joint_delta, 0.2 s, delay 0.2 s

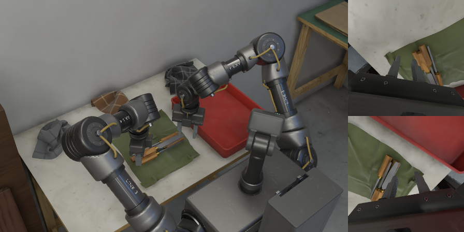R joints 139 12 -112 114 -60 39 61, 426 -83 76, 0 0 -100, -75 -66 0, 44. L joints 138 19 -112 116 -64 38 55, 430 126 77, 0 -1 -100, 73 -69 1, 30. Torso joints 455. Base. Camera -388 659 1212, 56 -46 -69, -61 -79 3

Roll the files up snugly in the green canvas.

R509505513543518492369494 L516506508547519496367500 T499 B500500500
